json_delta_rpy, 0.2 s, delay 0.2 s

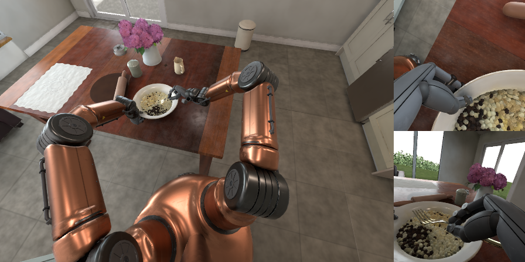R 621 -153 148, 26 68 -68, 94 -1 35, 0, tips 14 31 104, 19 43 104, 6 46 106, -9 35 50. L 642 32 70, 57 -53 -63, 30 -57 76, 1, tips 12 -27 104, 17 -40 104, 3 -41 104, -11 -39 102. Camera 39 -29 797, 44 -22 -87, -44 -90 0

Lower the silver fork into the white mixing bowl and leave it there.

{"right": {"position": {"x": 23.4, "y": 20.3, "z": -13.9}, "rotation": {"roll": -0.5, "pitch": -0.1, "yaw": -0.6}, "thumb": {"thumb_x": 0.0, "thumb_y": 1.0, "thumb_z": 0.0}, "ring": {"ring_x": 0.0, "ring_y": 0.0, "ring_z": -1.1}}, "left": {"position": {"x": 0.0, "y": 0.1, "z": 0.0}}}
